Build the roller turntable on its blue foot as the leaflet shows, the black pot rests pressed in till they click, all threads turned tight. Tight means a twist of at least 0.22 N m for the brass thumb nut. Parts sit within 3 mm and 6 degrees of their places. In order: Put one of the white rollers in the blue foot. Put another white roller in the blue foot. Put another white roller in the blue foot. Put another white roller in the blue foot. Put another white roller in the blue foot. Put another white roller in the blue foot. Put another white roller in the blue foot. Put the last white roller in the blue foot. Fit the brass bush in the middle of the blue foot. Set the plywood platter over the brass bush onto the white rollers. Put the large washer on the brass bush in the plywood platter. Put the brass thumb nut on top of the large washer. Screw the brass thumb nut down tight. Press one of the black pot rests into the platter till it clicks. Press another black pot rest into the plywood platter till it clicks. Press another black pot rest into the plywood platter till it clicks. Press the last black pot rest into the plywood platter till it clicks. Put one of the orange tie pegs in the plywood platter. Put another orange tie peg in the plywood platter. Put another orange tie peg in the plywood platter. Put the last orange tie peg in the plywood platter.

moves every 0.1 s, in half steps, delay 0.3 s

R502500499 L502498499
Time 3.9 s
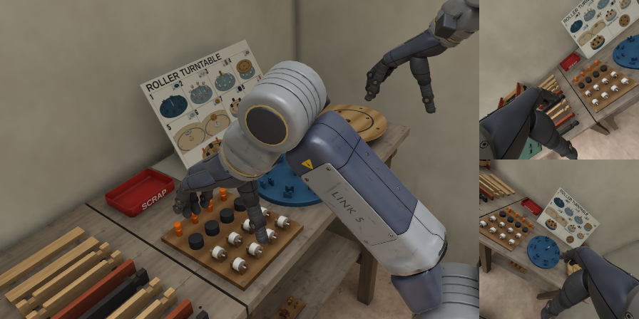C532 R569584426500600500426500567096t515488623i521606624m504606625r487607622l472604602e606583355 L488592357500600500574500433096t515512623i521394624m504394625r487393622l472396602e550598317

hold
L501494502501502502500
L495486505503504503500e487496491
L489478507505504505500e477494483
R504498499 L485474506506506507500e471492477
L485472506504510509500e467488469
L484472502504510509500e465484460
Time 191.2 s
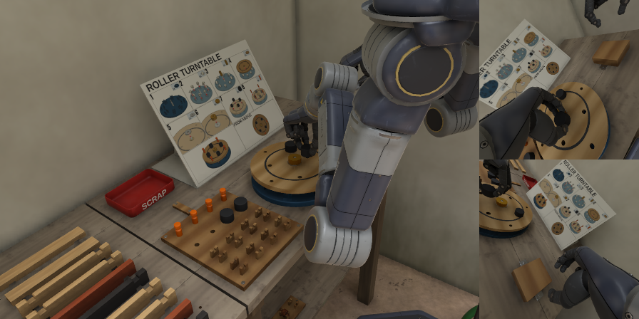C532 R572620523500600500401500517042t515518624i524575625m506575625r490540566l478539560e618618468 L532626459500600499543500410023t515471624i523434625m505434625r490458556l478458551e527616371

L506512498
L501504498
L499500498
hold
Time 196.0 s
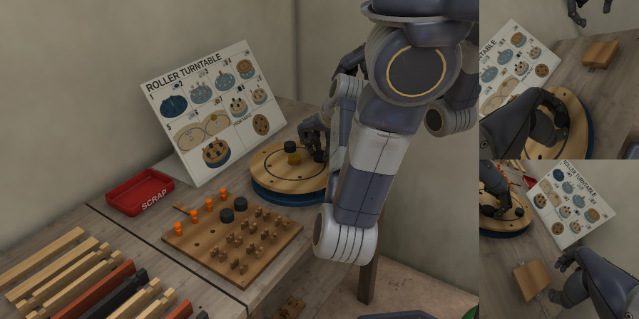C532 R572620523500600500401500517042t515518624i524575625m506575625r490540566l478539560e618618468 L539635465500600500542500409030t513476624i523432625m503431625r490458556l478458551e533617372

L499486498m502500500r500502506l501503504
L499470496t501504500i500495500m502495500r500501504l501501505
L486466487
L469470477r500500502l500500503
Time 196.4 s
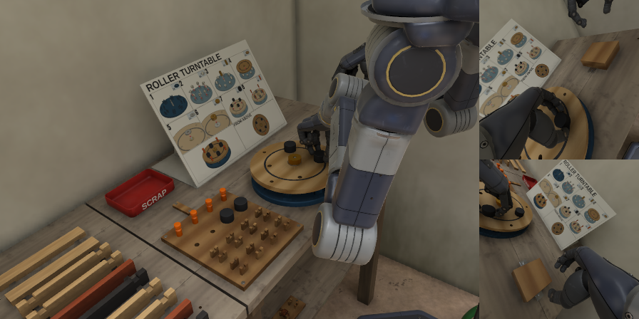C532 R572620523500600500401500517042t515518624i524575625m506575625r490540566l478539560e618618468 L539634465500600500542500409033t514478624i523430625m504430625r490459558l478460553e532617372

L444482461i500498500m500498500e559514466
L424494446m500499500r500500502l500500502e637520464
L411500437r500500502e657510490
L408500433r500500502e606500511
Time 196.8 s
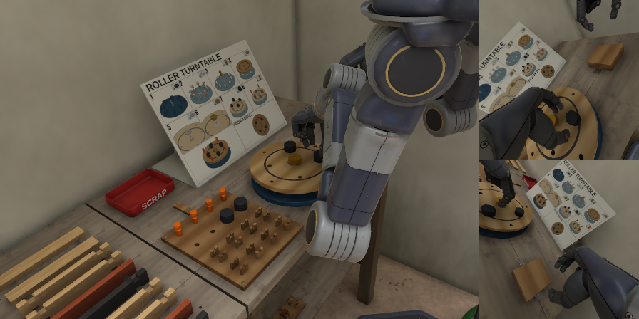C532 R572620524500600500401500517042t515518624i524575625m506575625r490540566l478539560e618618468 L532628460500600500542500409042t514482624i524425625m506425625r490460563l479461558e535618371

L406502434e541498514
L402502435
L402502433
L406502432
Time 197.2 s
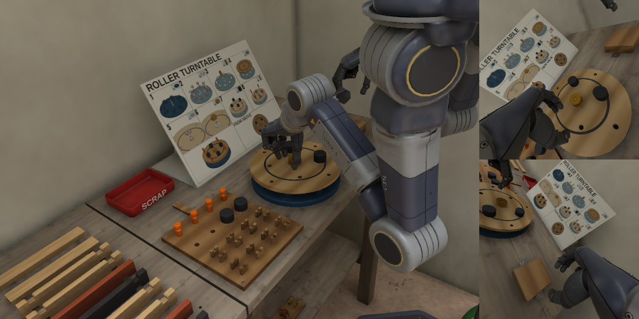C532 R573620523499600500401499517042t515518624i524575625m506575625r490540566l478539560e618618468 L515628448501600500543500410043t514482624i524425625m506425625r490460565l478461559e558619370

L409502435
L414508440
L434526453
L457544470
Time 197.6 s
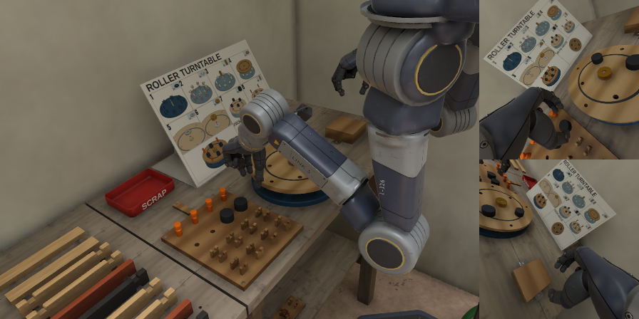C532 R572620523500600500401500517042t515518624i524575625m506575625r490540566l478539560e618618468 L493628434500600500542500409043t514482624i524425625m506425625r490460565l478461559e553620370

L480542487
L495530495
L501516498
hold
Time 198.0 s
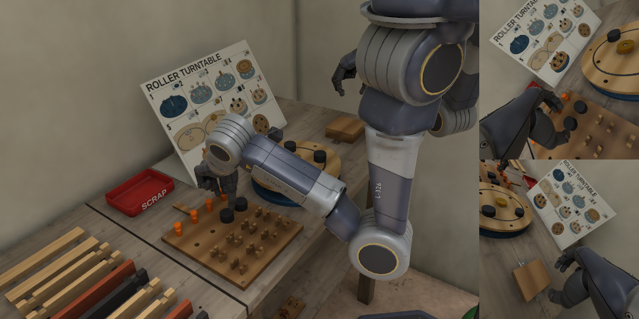C532 R572620523500600500401500517042t515518624i524575625m506575625r490540566l478539560e618618468 L480635425500600500542500409043t514482624i524425625m506425625r490460565l478461559e547619368

hold
hold
hold
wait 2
L502498501
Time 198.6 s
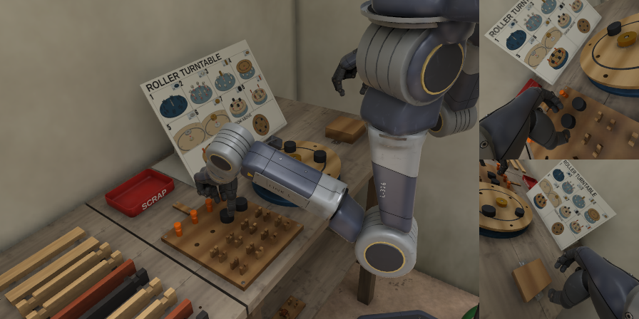C532 R572620523500600500401500517042t515518624i524575625m506575625r490540566l478539560e618618468 L479638425500600500542500409043t514482624i524425625m506425625r490460565l478461559e550620369

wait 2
L501500498
hold
L501508498
L501522498
L501530498
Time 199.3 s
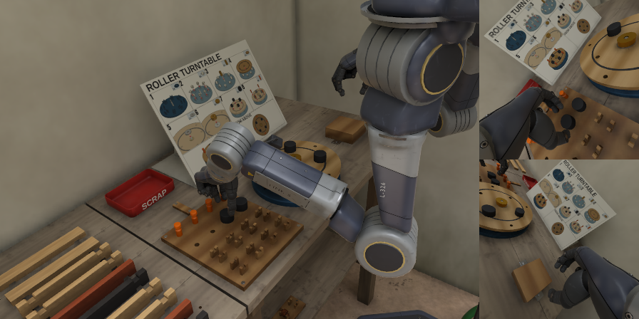C532 R572620523500600500401500517042t515518624i524575625m506575625r490540566l478539560e618618468 L480638425500600500542500409043t514482624i524425625m506425625r490460565l478461559e550620369

L501528498
L501520498t501492500i500507500m500508500
Lt501488500i500511500m500512500
Lt500489500i500511500m500512500
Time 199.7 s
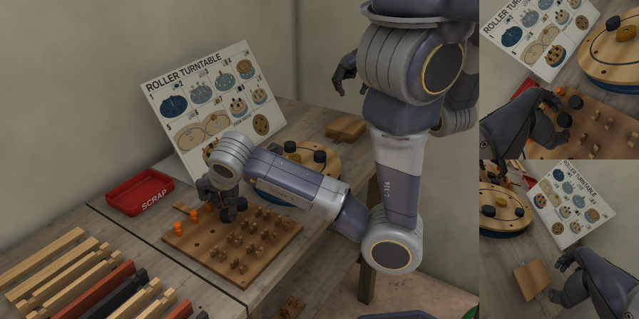C532 R572620523500600500401500517042t515518624i524575625m506575625r490540566l478539560e618618468 L480644425500600500542500409043t514482624i524425625m506425625r490460565l478461559e553620371

L500500500t500495500i500504500m500500499
Lt500494498m500505497
L501500498t502476491i498510496m499513494r500500498l501500498
Lt504463483i497518493m499520491r500500497
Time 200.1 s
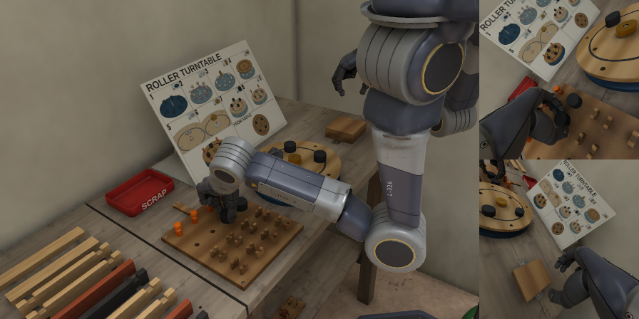C532 R572620523500600500401500517042t515518624i524575625m506575625r490540566l478539560e618618468 L480645425500600500542500409026t515474625i524433626m506433627r490460565l478461559e554620371

Lt505460481i497520492m499522490l501500497
Li497521492m500523490r500500497
Lr500500497l500500498
Lt504461481r500500497l500500498
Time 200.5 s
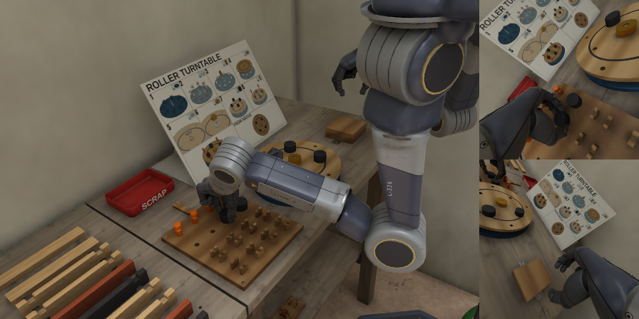C532 R572620523500600500401500517042t515518624i524575625m506575625r490540566l478539560e618618468 L480645425500600500542500409023t516471623i523434625m506433625r490460563l479461558e554620371

Lr500500497l500500498
hold
L501490498r499499498l500499498
L501476498
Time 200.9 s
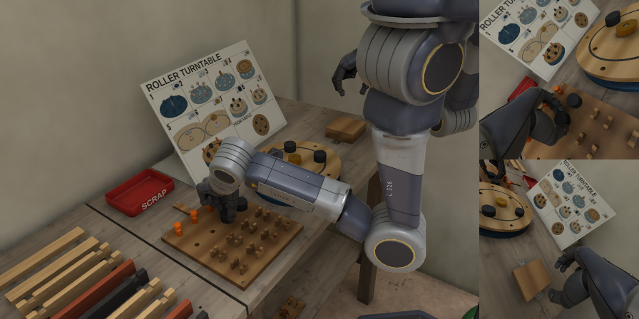C532 R572620523500600500401500517042t515518624i524575625m506575625r490540566l478539560e618618468 L480645425500600500542500409023t516472624i523434625m509433625r491460560l479461555e554620371

L505456505
L512436513r500499499l500499498
L525434533
L544452559e463496485
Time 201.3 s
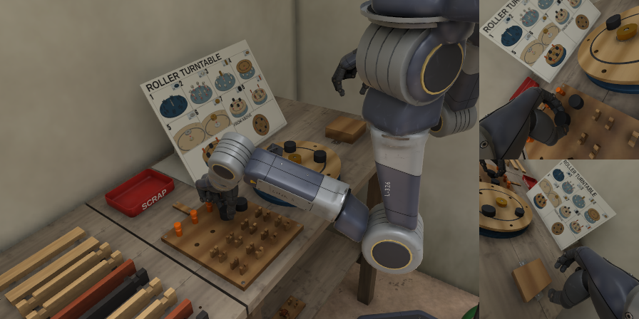C532 R572620523500600500401500517042t515518624i524575625m506575625r490540566l478539560e618618468 L480640425500600500542500409023t516472624i523434625m509433625r490459558l478460553e551620370

L560474577i498521493r500499499e468496490
L566486584
L567492588
L564494585
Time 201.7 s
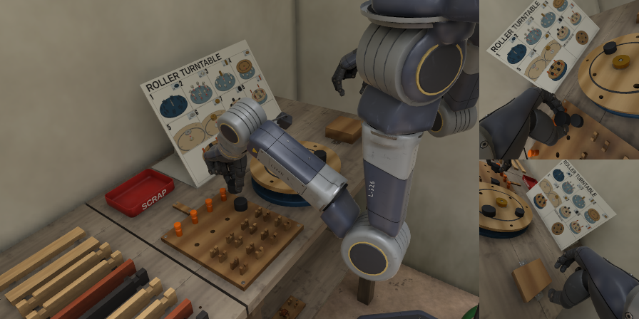C532 R572619523500600500401500517042t515518624i524575625m506575625r490540566l478539560e618618468 L487630435500600500542500409023t516472624i523434625m509433625r490458557l478459551e545619367

L557496574
L547496560
L533502539
L517512518
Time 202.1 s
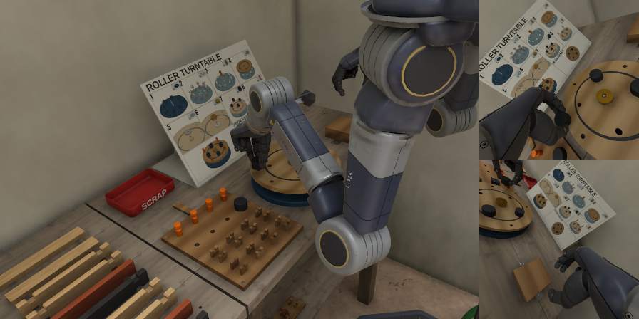C532 R572620523500600500401500517042t515518624i524575625m506575625r490540566l478539560e618618468 L502628456500600499542500409023t516472624i525435625m509433625r490458556l478459551e532617369

L508514506
hold
hold
Lt505460480i496519493r500499500l500499500
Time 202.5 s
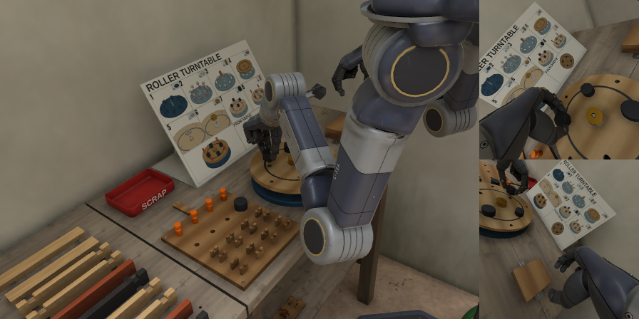C532 R572620523500600500401500517042t515518624i524575625m506575625r490540566l478539560e618618468 L507630462500600499542500409023t516472624i525435625m509433625r490458556l478459551e529617372

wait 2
L499502498
L498504499
L498508499
L499514498
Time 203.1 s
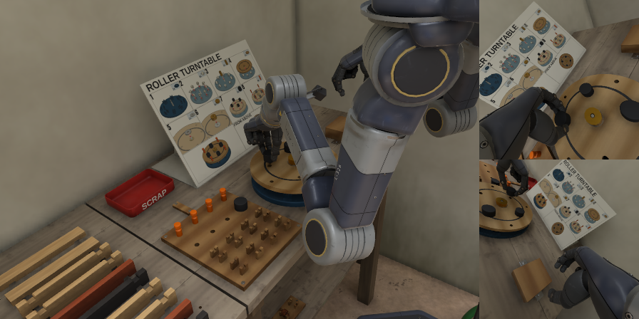C532 R572620523500600500401500517042t515518624i524575625m506575625r490540566l478539560e618618468 L507630462500600500542500409023t516472624i525435625m509433625r490457556l478458551e530617371

L501516498
L501514498
hold
hold
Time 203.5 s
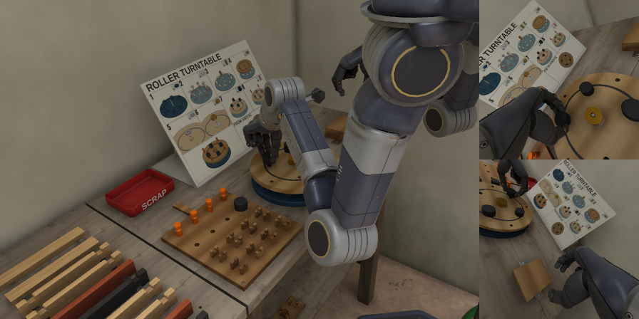C532 R572620523500600500401500517042t515518624i524575625m506575625r490540566l478539560e618618468 L506632462500600500542500409023t516472624i525435625m509433625r490457556l478458551e531617371

Lt506460480m496524489
hold
L501500498
L501506498
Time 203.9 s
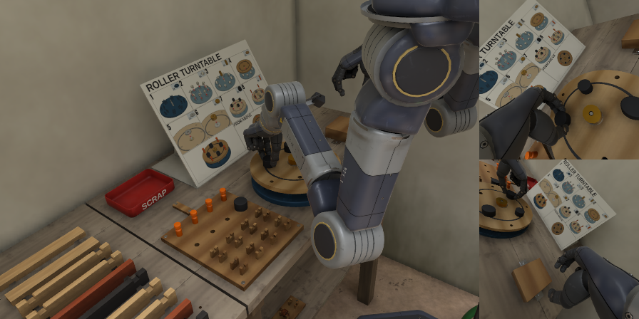C532 R572620523500600500401500517042t515518624i524575625m506575625r490540566l478539560e618618468 L506634462500600500542500409023t516472624i525435625m509433625r490457556l478458551e533618371

L501514498m497522490
L501520498
L501526498
L499532496t502461480i497520492
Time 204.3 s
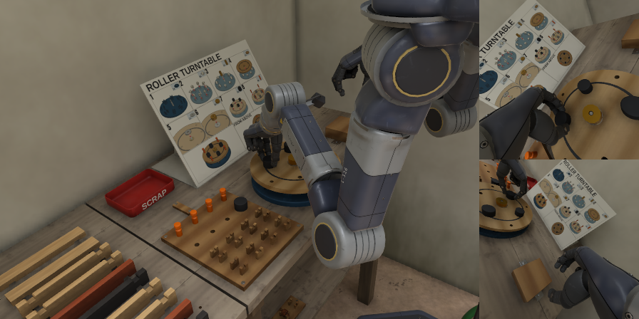C532 R572620523500600500401500517042t515518624i524575625m506575625r490540566l478539560e618618468 L506635462500600500542500409023t518472624i525435625m508434625r490457556l478458551e534618370

L499538496
L499536496
hold
hold
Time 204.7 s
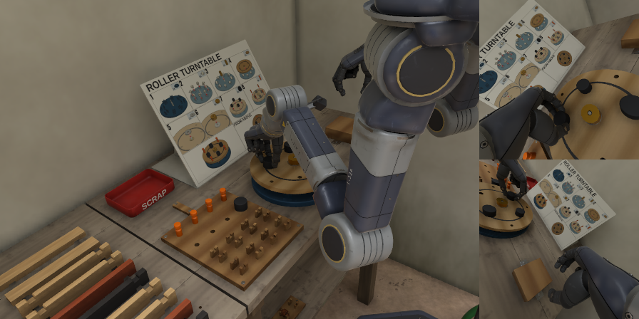C532 R573619523499600500401499517042t515518624i524575625m506575625r490540566l478539560e618618468 L507636462499600502542502409021t519471623i524434625m503435625r490457556l478458551e536618370

L499522496
L499508496e487498499
L499498496e481496499
L499490496
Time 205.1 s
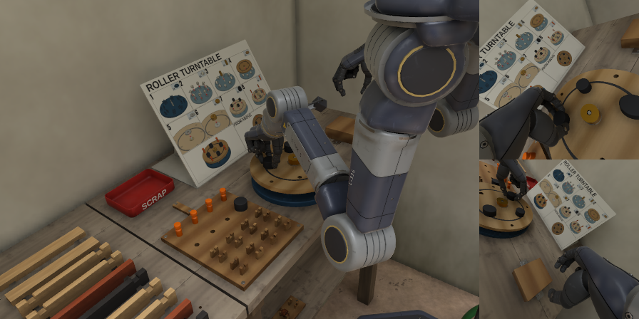C532 R573620523499600500401499517042t515518624i524575625m506575625r490540566l478539560e618618468 L507636462499600502542502409021t519470623i524434625m503435624r490457556l478458551e537618370

L499488496
hold
hold
hold
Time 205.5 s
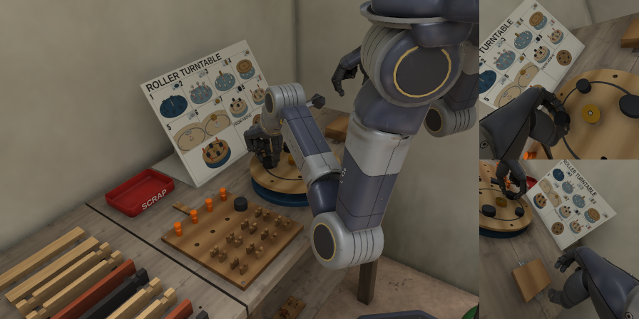C532 R572620524500600500401500517042t515518624i524575625m506575625r490540566l478539560e618618468 L507635462500600500542500409021t519471623i524434625m503435625r490457556l478458551e533618370

L499498496
L499502496t501469488i498515495m502516493
Lt500489497i499505499m501505498
Lt500501500i500499500m500499500
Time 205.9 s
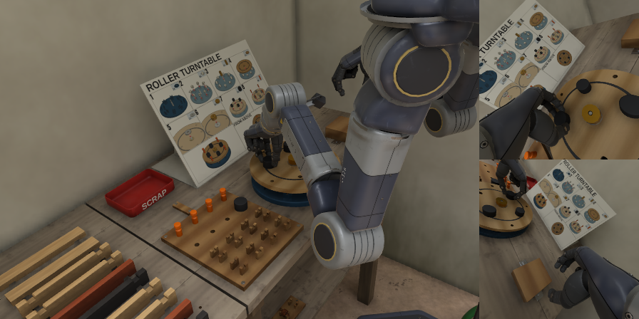C532 R572619523500600500401500517042t515518624i524575625m506575625r490540566l478539560e618618468 L507635462500600500542500409021t519471623i524434625m503435625r490457556l478458551e534618370

Lt499502500i500498500m499498500
Lt499502500i500497500m499497500
Lt499502500m499497500
L501498498t499501499m500499500
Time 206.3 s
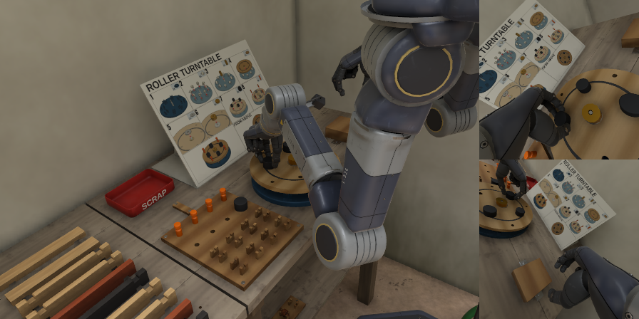C532 R572620523500600500401500517042t515518624i524575625m506575625r490540566l478539560e618618468 L506635462500600500542500409025t520473624i524433625m503434625r490457556l478458551e534618370

L502484499i500501500
L501470498t498506500i500496500m502495500r500500503l500500502
L492466484t497506501i500495500m503494500r500502506l501502505
L481468468t497505501i500495500m503495500r500501504l501503506
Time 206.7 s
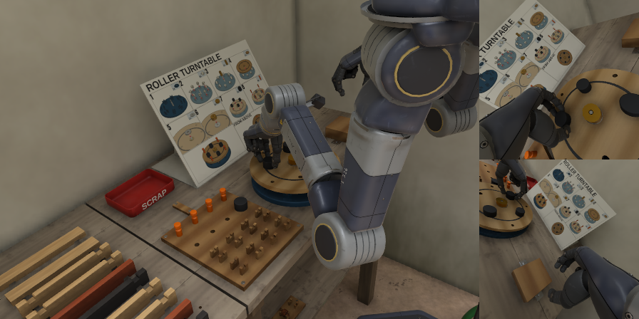C532 R572620523500600500401500517042t515518624i524575625m506575625r490540566l478539560e618618468 L506635462500600500542500409030t519475623i524430625m502431625r490457556l478458551e534618370

L462480444m502497500r500503504l500501503
L449496423r500502504l500500502
L442504412l500500502
L442510412
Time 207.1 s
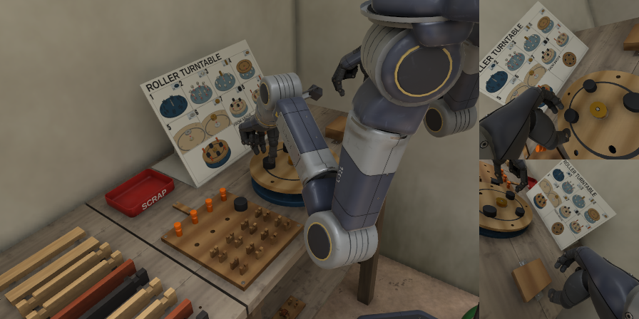C532 R572620523500600500401500517042t515518624i524575625m506575625r490540566l478539560e618618468 L503628457500600500542500409041t516481624i524425625m505426625r490458561l479460556e531617370

L453530432r500499501
L470546456l501500501
L486544477r500500501
L496532491
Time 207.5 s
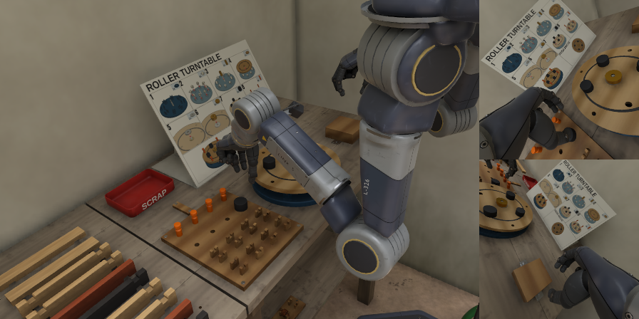C532 R572619523500600500401500517042t515518624i524575625m506575625r490540566l478539560e618618468 L489631437500600501542500409042t516482624i524425625m506424625r490460565l478460558e546619368

L501516498l500501501
hold
hold
L502516499
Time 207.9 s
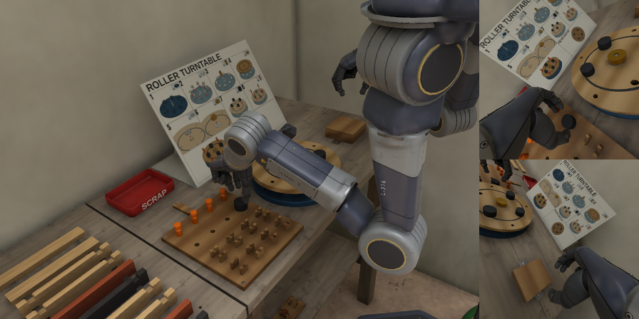C532 R572620523500600500401500517042t515518624i524575625m506575625r490540566l478539560e618618468 L487638435500600500542500409042t516482624i524425625m506424625r490460566l479460559e552620370

L502530499
L501530498
L501524498t499497500i500504500m501504500
L501514498t499489500i500512500m501511500
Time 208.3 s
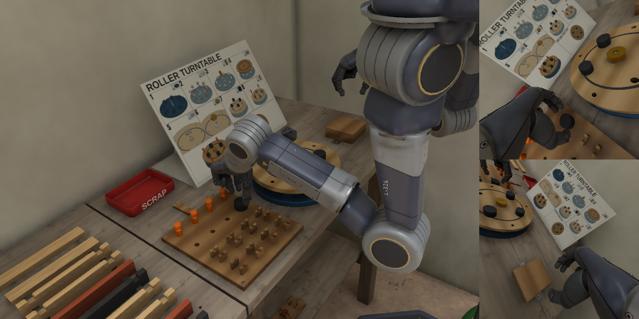C532 R572620523500600500401500517042t515518624i524575625m506575625r490540566l478539560e618618468 L488641435500600500542500409042t516482624i524425625m506424625r490460566l479461560e554619371

Lt500489500i500512500m500512500
Lt500490500i499505500m500507500
Lt501495499i499503499m500503499
Lt502478493i498511496m499511495r500500498l500499498
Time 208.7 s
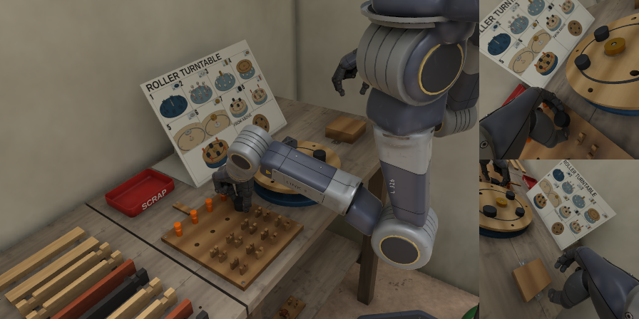C532 R572620523500600500401500517042t515518624i524575625m506575625r490540566l478539560e618618468 L488645435500600500542500409028t515475624i524433625m507431625r490460566l479461560e558619372

Lt504464484i497520493m499519491r500500497l501500497
Lt505460481i497521492m499521490r500500497l501500497
Lt505460480i497523491m499523489r500500497l501499497
Lr500500497l501500497
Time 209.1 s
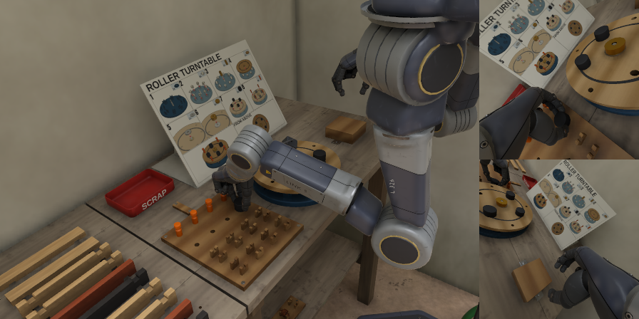C532 R572620523500600500401500517042t515518624i524575625m506575625r490540566l478539560e618618468 L488645435500600500542500409024t515472624i524435625m506433625r490460565l479461559e558619372

Lr500500497l500500498
Lr500500497l500500498
hold
L500496500r500499498l500499498
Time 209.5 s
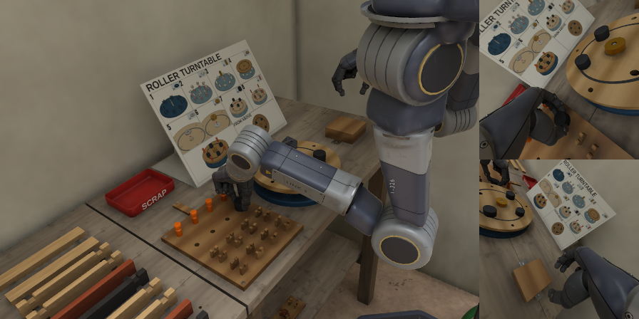C532 R572620523500600500401500517042t515518624i524575625m506575625r490540566l478539560e618618468 L488645435500600500542500409022t515471624i526436625m506433625r491460561l479461555e558619372

L500482500
L504464499
L518440504r499499499l500499499
L536428509
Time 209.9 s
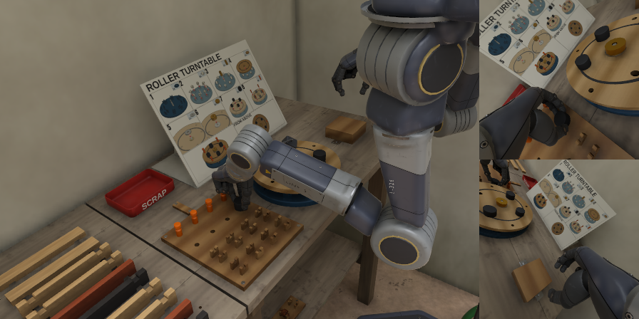C532 R572620523500600500401500517042t515518624i524575625m506575625r490540566l478539560e618618468 L488644435500600500542500409022t515471624i526436625m506433625r491460558l479460552e558619372

L567444520
L597468532r500499499
L611482537e586490521
L609490536e593482517
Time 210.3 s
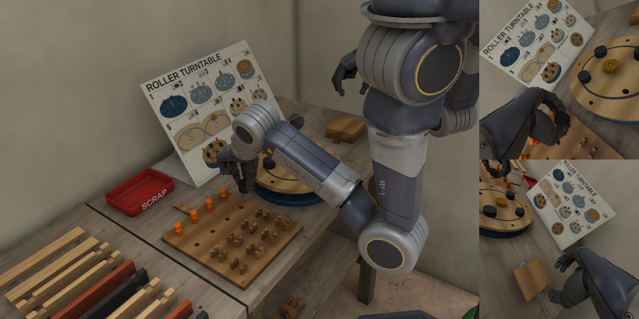C532 R572620523500600500401500517042t515518624i524575625m506575625r490540566l478539560e618618468 L496631437500600500542500409022t515471624i526436625m506433625r490459557l478459551e554619371

L591494530r500499499e576480505
L570498521
L542508512
L520516505
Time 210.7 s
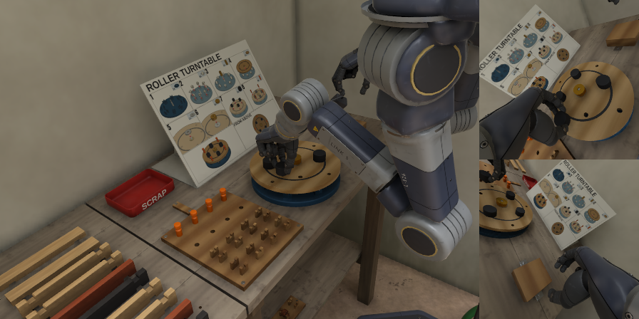C532 R572620523500600500401500517042t515518624i524575625m506575625r490540566l478539560e618618468 L516628445500600500542500409022t515471624i526436625m506433625r490458556l478459551e569617374

L506512500
hold
L501500498
hold
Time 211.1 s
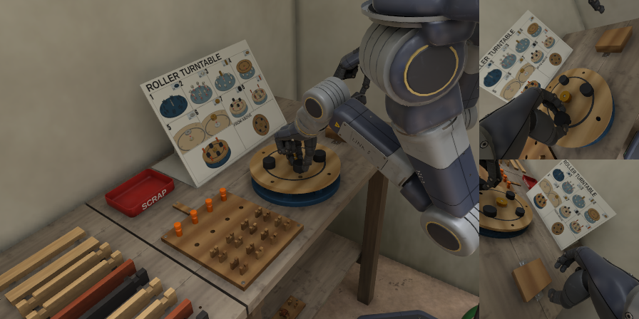C532 R572620523500600500401500517042t515518624i524575625m506575625r490540566l478539560e618618468 L525630447500600500542500409022t515471624i526436625m506433625r490457556l478459551e579614372

hold
L501508498
L501516498
L501518498
L501514498e502500493
L501508498e498502492
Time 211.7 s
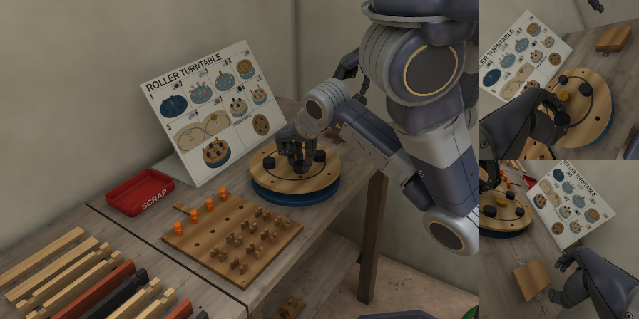C532 R572620523500600500401500517042t515518624i524575625m506575625r490540566l478539560e618618468 L525631447500600500542500409022t515471624i526436625m506433625r490457556l478459551e580613372

hold
hold
hold
L499508498
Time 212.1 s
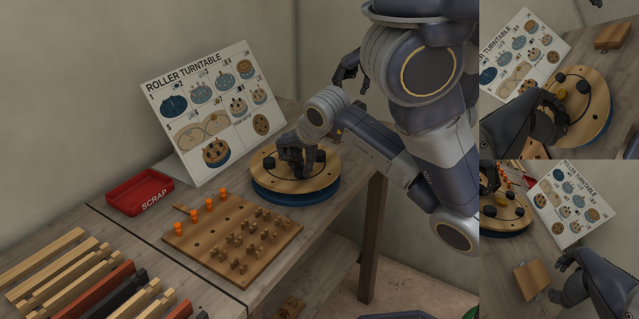C532 R572620523500600500401500517042t515518624i524575625m506575625r490540566l478539560e618618468 L525634447500600500542500409022t515471624i526436625m506433625r490457556l478459551e582613371

L499516498i494523491
L499518498
L499526496e502498491
L499532496e498500486
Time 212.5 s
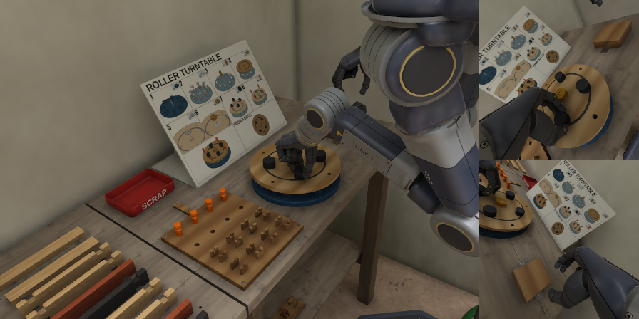C532 R572620523500600500401500517042t515518624i524575625m506575625r490540566l478539560e618618468 L525635447500600500542500409022t515472624i526436625m506433625r490457556l478459551e582613371

L497536497e501500487
L497536497e504498493
Le507498496
Li497522492m499521491
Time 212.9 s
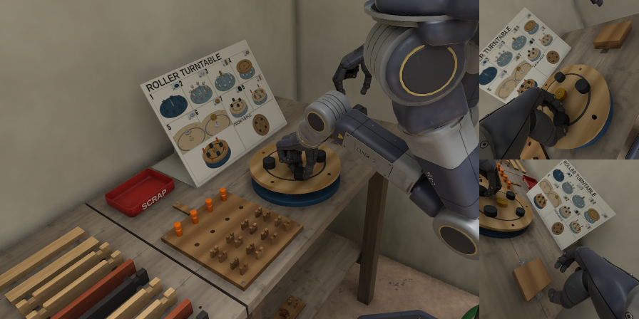C532 R573619523499600500401499517042t515518624i524575625m506575625r490540566l478539560e618617468 L525636448499600502542502409022t515472623i523436625m506434624r490457556l478459551e582612369

hold
L497532495
L497522495
L497508497
L497498497
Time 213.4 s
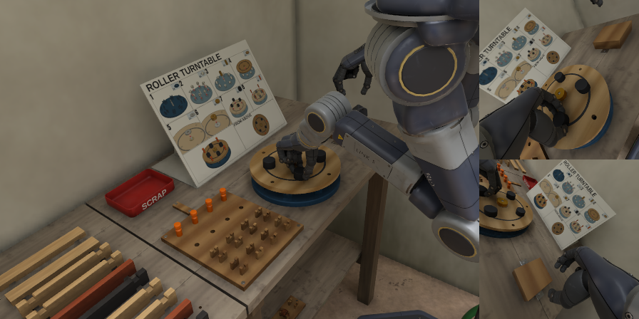C532 R573620523499600500401499517042t515518624i524575625m506575625r490540566l478539560e618618468 L525636448499600502542502409022t514472623i523436625m504434624r490457556l478459551e581613368

L497488495
L498488494
hold
hold
